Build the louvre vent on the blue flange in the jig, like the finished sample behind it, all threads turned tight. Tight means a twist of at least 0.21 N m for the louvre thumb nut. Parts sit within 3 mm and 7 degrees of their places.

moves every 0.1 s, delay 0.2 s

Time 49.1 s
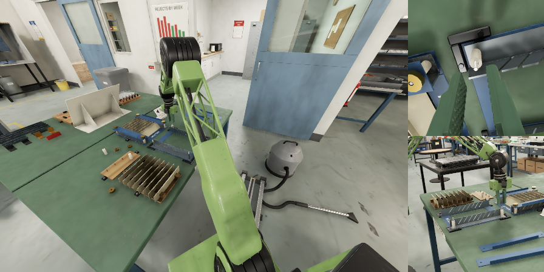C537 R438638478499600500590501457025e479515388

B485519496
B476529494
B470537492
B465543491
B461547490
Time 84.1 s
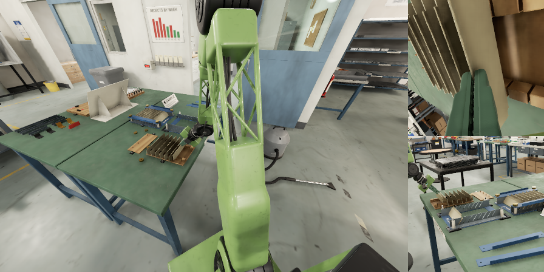C537 R463633412439576523571565473001e513481349

R504492541497500491500
R502502545496500490500
R503503543497501490500
R503503542497501490500
R503504543496500490500
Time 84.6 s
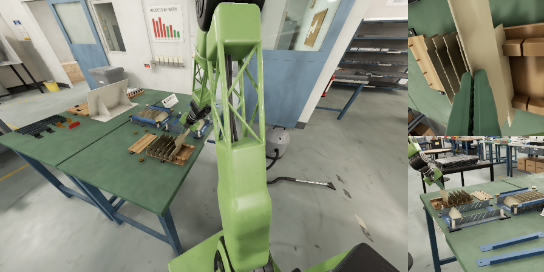C537 R464628433452586518580551469001e512483352

R504504543496500490500
R504504546496500489500
R504504550496500488500
R504504552496500487500
R504503552496500487500
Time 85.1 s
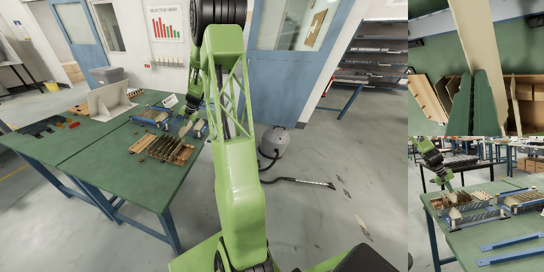C537 R466630458471595511589531466001e507493368

R503503553496500488500
R504504553496500488500
R506506548496500488500
R508509542497500489500
R510512527498500493500
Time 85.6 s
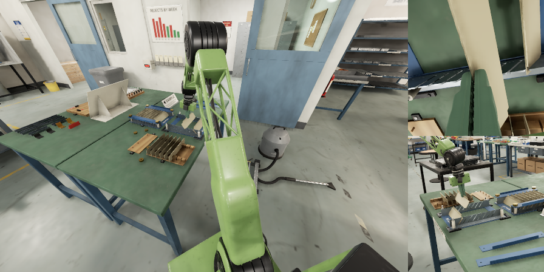C537 R469633485493600502593507464001e500509389

R511514509
R508509499
hold
hold
R500499499500500499500
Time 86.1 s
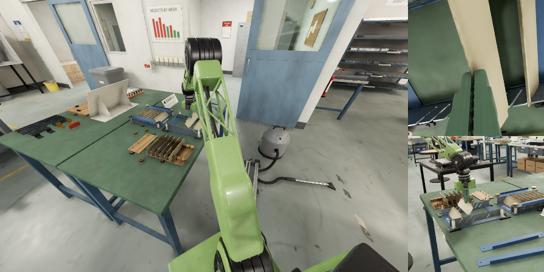C537 R473638492499600500593501464001e499516395

hold
hold
R502501499
R503504499
R505506498
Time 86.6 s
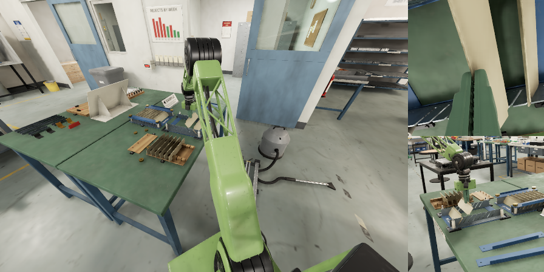C537 R474638492500600500593500464001e499516395

R506508498
R509510497
R511513496
R511514496
R510513496
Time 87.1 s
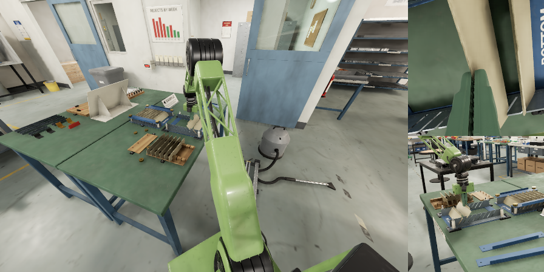C537 R477643491500600500593500464001e500516396

R508509497
R505505498
R502503499
R501502500499500500510
R501501500499500500507
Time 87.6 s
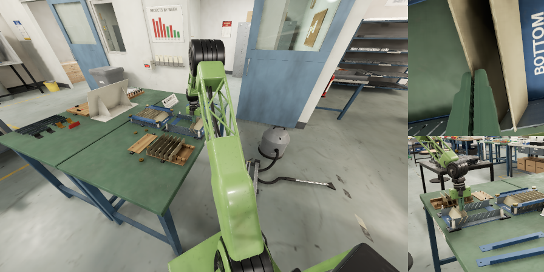C537 R481648489500600500593500464001e502517397

R500500500500500500500
hold
R500500500
hold
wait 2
R500490500
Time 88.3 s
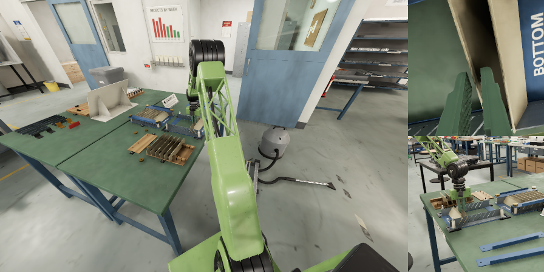C537 R481648489500600500593500464013e502517398

R499481497
R496477482502500504500
R492481466503500509523
R491486454504500511500
R489494449505500512500
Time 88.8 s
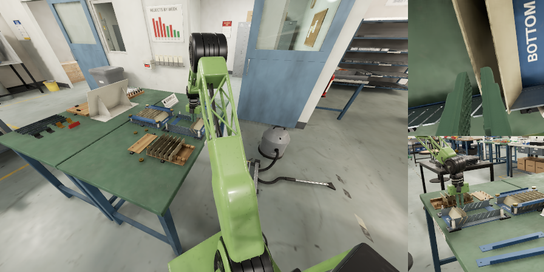C537 R480640482494600502593507464013e504509389

R488496447505500513500
R489495447505500514500
R490496450504500513500
R491496453503500511500
R491496457503500511500
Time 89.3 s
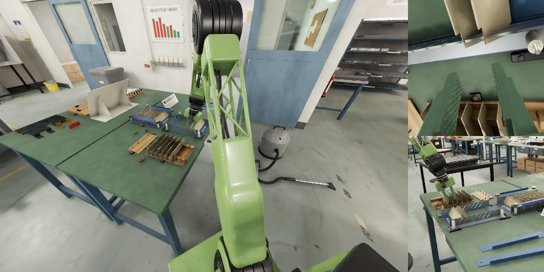C537 R474638457473596511589529466036e508495373

R491497459503500510500
R492497460503500510500
R491496461503500510500
R492496461504500510500
R491496460504500510500
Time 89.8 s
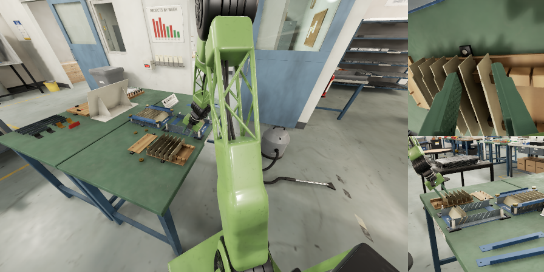C537 R469635432454587518581549468036e512485356

R491496458503499511500
R491496458503499510500
R494497467503500508500
R496498478502500506500
R498499490
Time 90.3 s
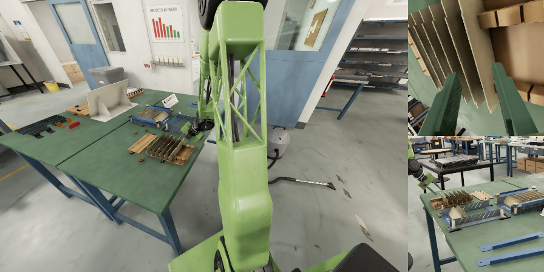C537 R465633411440576524571565473036e514480348

hold
hold
hold
R496505503500500500480
R492510506
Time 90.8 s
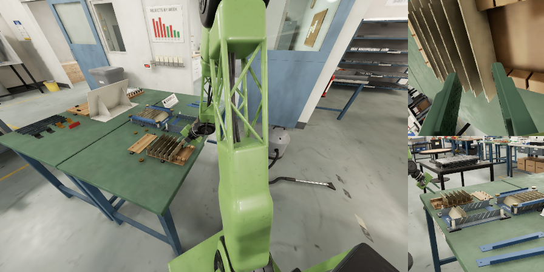C537 R464633408438574524569567473036e514480347

R488516509
R487518510
R487517509
R489514506
R492510503
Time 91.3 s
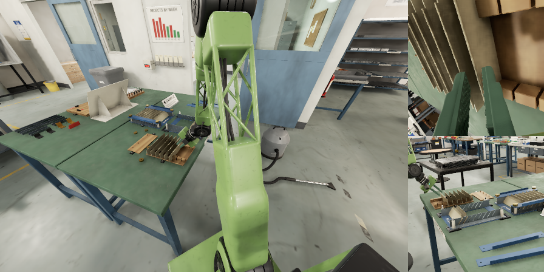C537 R458641412438574524569567473016e508486357

R494508503
R497504501
hold
R500500500
R500500500500500500484
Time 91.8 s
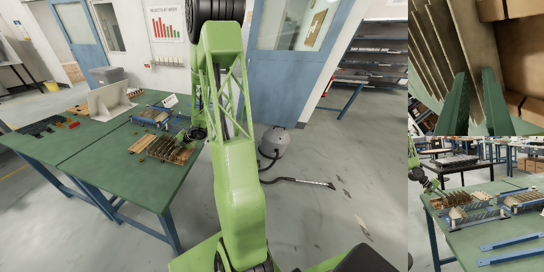C537 R455644413438574524569567473016e506488361

hold
hold
hold
R500500500
hold
hold
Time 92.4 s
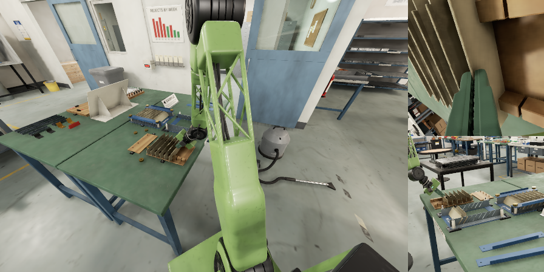C537 R455644413438574524569567473001e506488361

hold
R500484500
R500468502500500499500
R501460509499500497500
R501463520498500496500
R503476530498500494500
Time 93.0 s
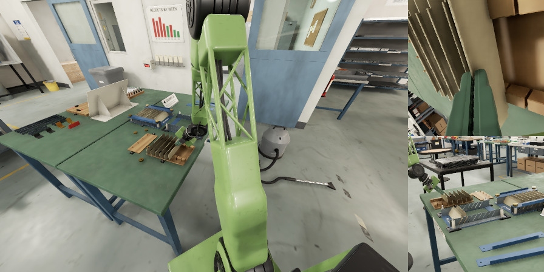C537 R455636414439575524570566473001e508482351

R504491536497500492500
R503502541496500490500
R503503541497500490500
R503503541497500491500
R503503541497501491500
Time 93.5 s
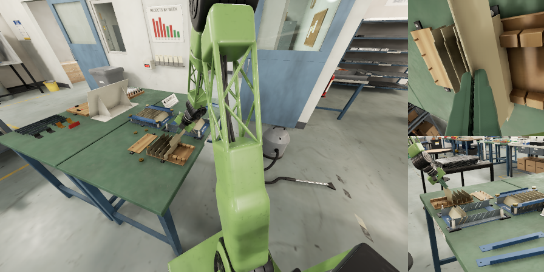C537 R457628430448583519578555470001e509483351

R504503542497501490500
R504504544496500489500
R504505549496500488500
R504504552496500488500
R504503552496500488500
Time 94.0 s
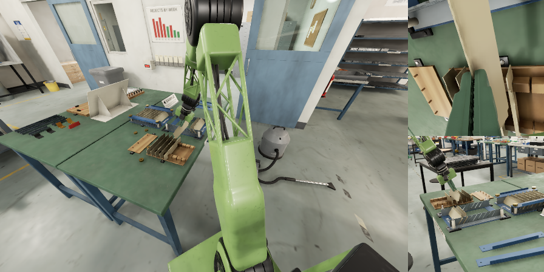C537 R459630453465593513586538467001e504491365

R505504552496500488500
R505504552496500487500
R506505550496500488500
R508508545496500489500
R510511534497500491500
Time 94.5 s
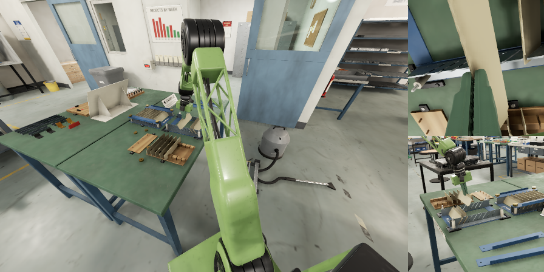C537 R462632483489599504593511464001e496510389

R510513516
R509511502
R506505498
R501502498500500499500
hold
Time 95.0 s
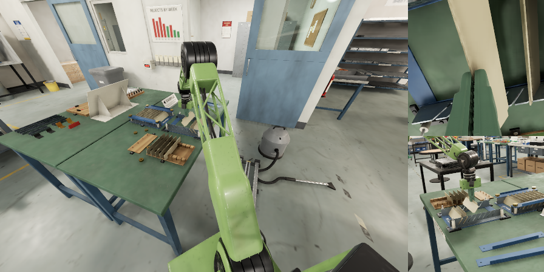C537 R467638495499600501593501464001e495519397

hold
R502501499
R504503499499499500500
R505505498
R506508498500500500500
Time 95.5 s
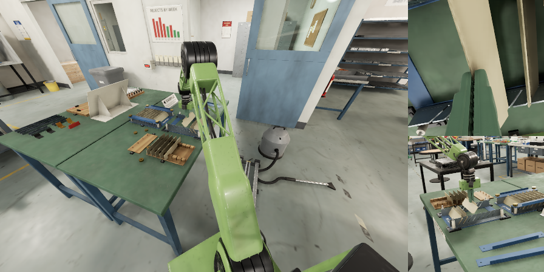C537 R467638494500600500593500464001e495519397

R508510497
R511513496
R512514495
R510512496
R507509497
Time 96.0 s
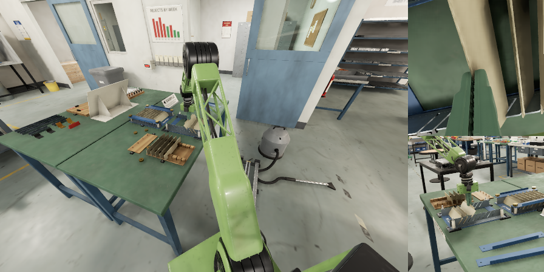C537 R471643493500600500593500465001e497519398

R505505498
R503503499
R501502499500500500510
R500501500500500500507
hold
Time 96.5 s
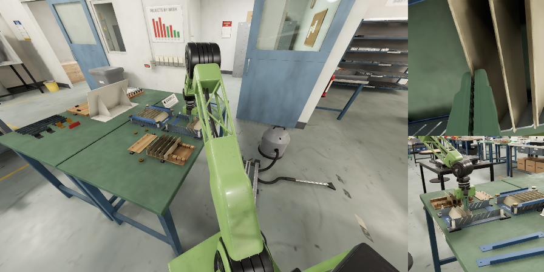C537 R475648492500600500593500465003e499520399

hold
hold
hold
R500491500
R500481497
R496477482501500504500
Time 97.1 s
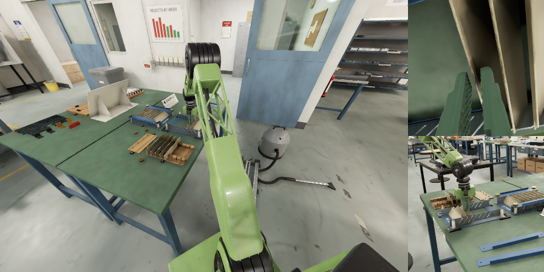C537 R475648492500600500594500465013e499519398

R492481466503500508523
R490487454504500511500
R488493449505500513500
R488496447505500513500
R488495447504500513500
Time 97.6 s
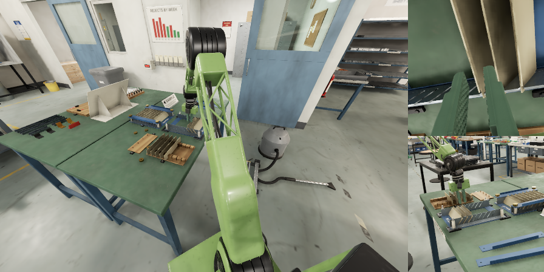C537 R471639476487599505593514465032e503503382

R489496450504500513500
R490497453504500512500
R490497456504500511500
R490497460503500510500
R491496462503500510500
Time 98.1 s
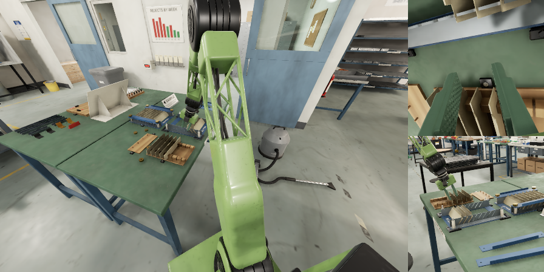C537 R466637452467594513587535467036e506492368

R492496462503500510500
R492496462503500509500
R491497462503500509500
R491496460503500510500
R492496460503500511500
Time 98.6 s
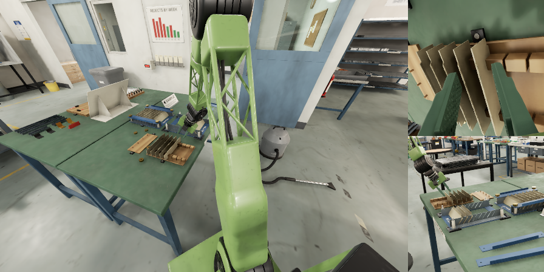C537 R460635428450584520579554470036e509484354

R493496467503499509500
R495498477502499506500
R497499487501500503500
hold
hold
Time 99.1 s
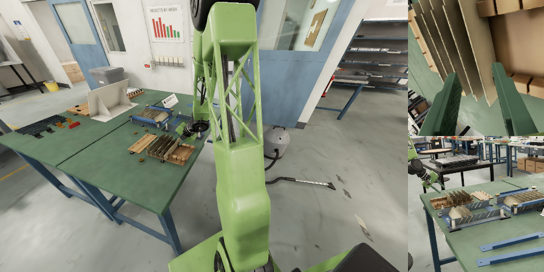C537 R457633411438575524570567473036e510481348

hold
hold
R496505503500500500480
R492511506
R488516509
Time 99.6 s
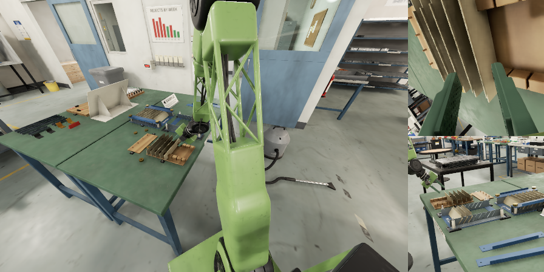C537 R456633411438574524569567473036e509482349

R487517510
R487517509
R489514506
R491510503
R493508502
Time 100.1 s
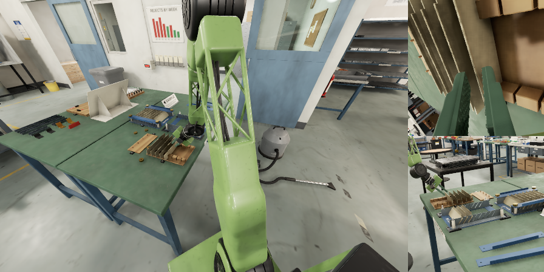C537 R450642415438574524569567473016e503488359

hold
R499501500
R500500500
R500501500500500500484
hold
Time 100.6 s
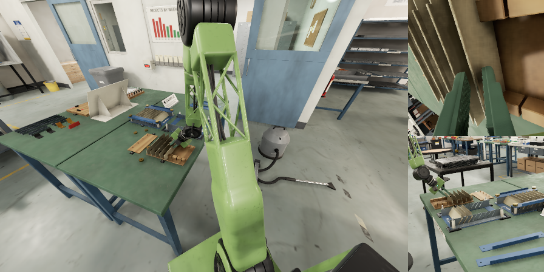C537 R448644416438574524569567473016e501489361

hold
hold
hold
hold
hold
